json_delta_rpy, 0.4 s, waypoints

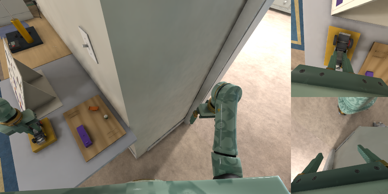R 382 -296 90, 0 0 -100, 0 100 0, 110. L 386 511 61, 1 0 -100, 58 -82 0, 17. Base. Camera 121 -3 660, 59 -3 -81, -5 -100 0

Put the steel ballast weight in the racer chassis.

{"right": {"position": {"x": -0.1, "y": 0.0, "z": 0.1}}, "left": {"position": {"x": 0.3, "y": 0.1, "z": -0.5}, "rotation": {"roll": -0.1, "pitch": 0.0, "yaw": 0.0}, "grip": 0.27}, "base": {"forward": -0.1, "left": -0.1, "turn_left": 0.0}}
